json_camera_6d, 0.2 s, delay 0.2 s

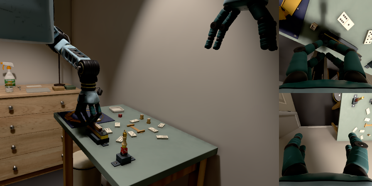R 230 -115 448, -6 98 20, -58 -20 79, 112, tips 19 -66 131, 19 66 131, -19 66 131, -19 -66 131. L -214 118 798, -6 98 19, 91 13 -39, 13, tips 19 15 130, 19 -14 130, -19 -8 128, -19 8 128. Base. Camera 343, 6 -98 -20
{"right": {"position": [0.230, -0.115, 0.448], "rotation": [-0.809, 0.064, -0.585, -0.584, -0.196, 0.788], "gripper": 0.112, "thumb": [0.019, -0.066, 0.131], "index": [0.019, 0.066, 0.131], "middle": [-0.019, 0.066, 0.131], "ring": [-0.019, -0.066, 0.131]}, "left": {"position": [-0.214, 0.118, 0.798], "rotation": [0.403, -0.153, 0.902, 0.913, 0.133, -0.386], "gripper": 0.013, "thumb": [0.019, 0.015, 0.130], "index": [0.019, -0.014, 0.130], "middle": [-0.019, -0.008, 0.128], "ring": [-0.019, 0.008, 0.128]}, "base": [0.000, 0.000, 0.000]}

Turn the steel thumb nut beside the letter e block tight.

{"right": {"position": [0.230, -0.115, 0.447], "rotation": [-0.809, 0.063, -0.585, -0.584, -0.196, 0.787], "gripper": 0.112, "thumb": [0.019, -0.066, 0.131], "index": [0.019, 0.066, 0.131], "middle": [-0.019, 0.066, 0.131], "ring": [-0.019, -0.066, 0.131]}, "left": {"position": [-0.221, 0.115, 0.806], "rotation": [0.878, -0.042, 0.476, 0.474, 0.206, -0.856], "gripper": 0.000, "thumb": [0.019, 0.000, 0.124], "index": [0.019, 0.008, 0.120], "middle": [-0.019, 0.006, 0.122], "ring": [-0.019, -0.005, 0.122]}, "base": [0.000, 0.000, 0.000]}
